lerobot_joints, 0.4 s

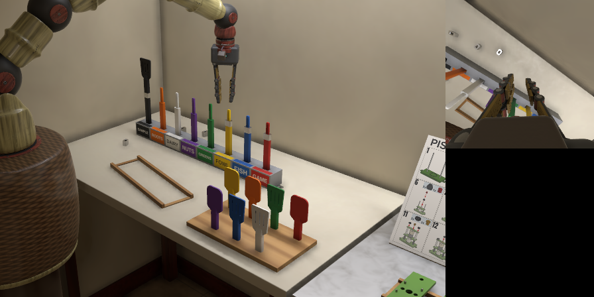R joints 8 48 15 55 0 62 -44, 798 -113 185, -1 0 -100, 59 -81 0, 28. Torso joints 281. Base. Camera -670 -1440 889, 67 61 -42, 67 -74 0
{"j1.pos": 8.3, "j2.pos": 48.1, "j3.pos": 14.9, "j4.pos": 54.9, "j5.pos": -0.3, "j6.pos": 62.0, "j7.pos": -44.5, "grip.pos": 22, "t1.pos": 280.6, "forward.pos": 0.0, "left.pos": 0.0, "turn_left.pos": 0.0}

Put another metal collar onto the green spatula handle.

{"j1.pos": 1.2, "j2.pos": 52.7, "j3.pos": 16.8, "j4.pos": 53.5, "j5.pos": -0.2, "j6.pos": 56.4, "j7.pos": 0.6, "grip.pos": 22, "t1.pos": 280.6, "forward.pos": 0.1, "left.pos": 0.0, "turn_left.pos": 0.0}
